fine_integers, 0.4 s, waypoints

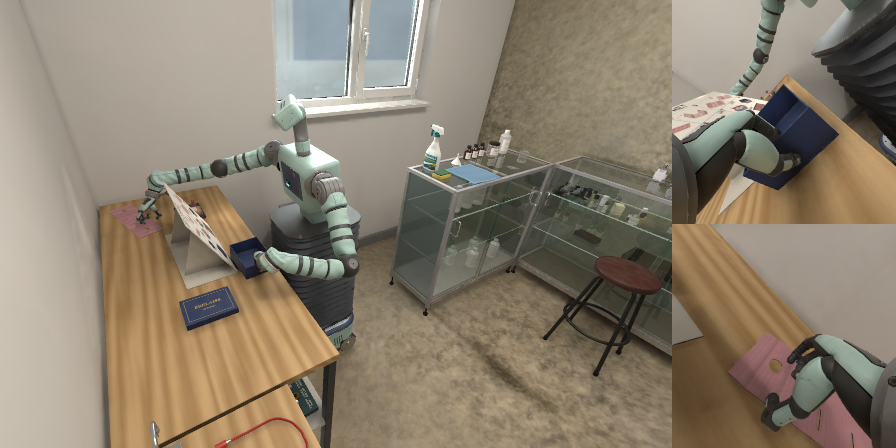R 677 -332 26, -8 20 -98, 95 30 -2, 31, tips 13 9 91, 13 69 91, 5 36 62. L 367 242 33, 4 -32 -95, -7 95 -32, 0, tips 15 -30 104, 21 -43 106, 6 -44 105. Base. Camera 698 1247 864, -48 -71 -51, -84 54 5
67731,-33192,2616,-17446,-23826,-1662,3148,1303,882,9114,1272,6932,9139,527,3649,6242,36680,24224,3252,-1237,30755,-4999,43,1543,-3025,10447,2143,-4297,10581,597,-4357,10520,0,0,0

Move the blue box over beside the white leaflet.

67758,-33183,2601,-17444,-23823,-1657,3187,1292,867,9142,1304,7002,9139,528,3652,6278,36715,24200,3176,-1244,30756,-5033,2158,1377,-1851,10409,2068,-6098,10408,553,-5678,10564,7,2,2
